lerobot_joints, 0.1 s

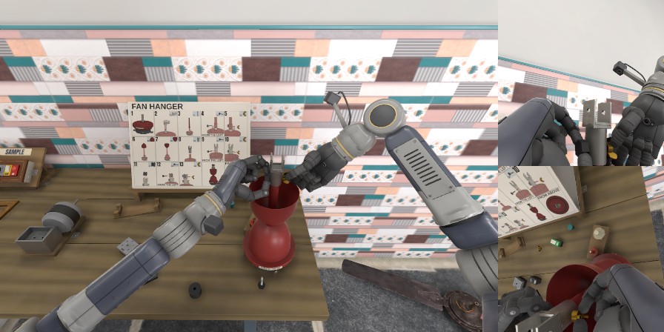R joints 36 77 -54 75 99 -94 83, 523 -80 1043, -39 86 -34, 60 -4 -80, 1, tips 17 35 106, 18 57 108, 7 44 63, -10 43 56, -22 42 51. L joints 42 47 -79 103 2 -7 81, 538 -48 1043, 36 -88 -31, -66 -1 -75, 5, tips 20 -32 106, 19 -59 108, 6 -45 63, -10 -43 56, -22 -42 51. Torso joints 503. Base. Head 0 36. Camera 122 0 1380, 81 0 -59, 0 -100 0
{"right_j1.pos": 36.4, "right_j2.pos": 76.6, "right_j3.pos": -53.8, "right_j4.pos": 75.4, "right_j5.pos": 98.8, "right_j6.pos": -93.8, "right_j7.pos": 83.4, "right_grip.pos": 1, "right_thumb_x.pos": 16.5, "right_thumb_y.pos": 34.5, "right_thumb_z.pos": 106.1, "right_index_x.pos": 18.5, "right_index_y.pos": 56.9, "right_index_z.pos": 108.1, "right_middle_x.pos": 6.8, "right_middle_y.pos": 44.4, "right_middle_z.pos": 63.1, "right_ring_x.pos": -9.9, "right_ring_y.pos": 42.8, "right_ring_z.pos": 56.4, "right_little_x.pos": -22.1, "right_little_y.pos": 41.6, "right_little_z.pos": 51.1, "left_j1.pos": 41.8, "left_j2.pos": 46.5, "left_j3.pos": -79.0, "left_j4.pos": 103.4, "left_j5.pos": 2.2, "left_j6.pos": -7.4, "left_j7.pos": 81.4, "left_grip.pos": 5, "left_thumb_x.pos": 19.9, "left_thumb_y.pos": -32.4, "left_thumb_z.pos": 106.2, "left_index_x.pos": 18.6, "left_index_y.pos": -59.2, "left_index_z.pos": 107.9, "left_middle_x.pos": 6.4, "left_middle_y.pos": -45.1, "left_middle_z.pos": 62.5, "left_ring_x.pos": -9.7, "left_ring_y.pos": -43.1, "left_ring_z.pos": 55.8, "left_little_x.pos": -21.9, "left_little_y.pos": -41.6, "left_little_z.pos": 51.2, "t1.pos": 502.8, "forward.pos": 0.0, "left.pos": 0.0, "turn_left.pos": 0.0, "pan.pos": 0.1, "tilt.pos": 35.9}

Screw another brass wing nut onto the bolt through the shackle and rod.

{"right_j1.pos": 41.1, "right_j2.pos": 73.1, "right_j3.pos": -53.4, "right_j4.pos": 83.8, "right_j5.pos": 93.2, "right_j6.pos": -87.0, "right_j7.pos": 76.5, "right_grip.pos": 4, "right_thumb_x.pos": 16.5, "right_thumb_y.pos": 32.0, "right_thumb_z.pos": 106.1, "right_index_x.pos": 18.0, "right_index_y.pos": 59.4, "right_index_z.pos": 108.1, "right_middle_x.pos": 6.8, "right_middle_y.pos": 44.1, "right_middle_z.pos": 63.7, "right_ring_x.pos": -9.3, "right_ring_y.pos": 42.8, "right_ring_z.pos": 56.9, "right_little_x.pos": -21.5, "right_little_y.pos": 41.7, "right_little_z.pos": 51.7, "left_j1.pos": 41.6, "left_j2.pos": 54.6, "left_j3.pos": -80.9, "left_j4.pos": 106.1, "left_j5.pos": 12.2, "left_j6.pos": -17.8, "left_j7.pos": 87.7, "left_grip.pos": 0, "left_thumb_x.pos": 19.2, "left_thumb_y.pos": -45.4, "left_thumb_z.pos": 100.1, "left_index_x.pos": 21.1, "left_index_y.pos": -44.2, "left_index_z.pos": 97.9, "left_middle_x.pos": 6.4, "left_middle_y.pos": -45.1, "left_middle_z.pos": 62.4, "left_ring_x.pos": -9.8, "left_ring_y.pos": -43.3, "left_ring_z.pos": 55.6, "left_little_x.pos": -21.6, "left_little_y.pos": -41.6, "left_little_z.pos": 51.2, "t1.pos": 503.1, "forward.pos": 0.0, "left.pos": 0.1, "turn_left.pos": 0.0, "pan.pos": 0.1, "tilt.pos": 36.0}
